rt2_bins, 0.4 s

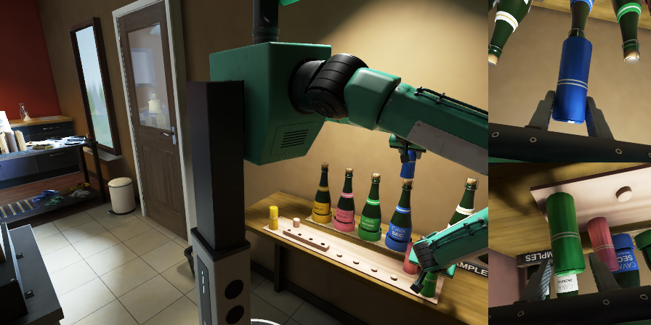R 464 -358 101, 73 23 -64, -29 96 1, 55. L 597 -169 416, 73 22 -65, -28 96 1, 42. Base. Camera -431 -683 700, 49 82 -30, 85 -52 -2

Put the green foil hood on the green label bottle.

0 128 128 119 129 129 128 143 159 138 111 128 128 128 161 128 128 128
